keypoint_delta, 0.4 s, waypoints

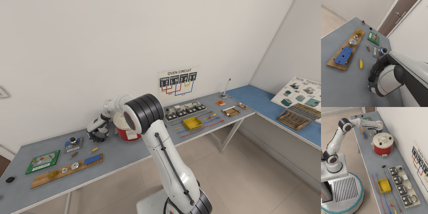R -426 656 474, 0 100 -1, -99 0 -17, 33, tips 21 39 176, 34 93 178, 9 93 178, -14 57 93, -30 56 85. Camera 682, 0 61 79, 100 0 0

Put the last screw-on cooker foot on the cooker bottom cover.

R500503501495501498504500500t500501500i500498500m500498500r500500500l500500500
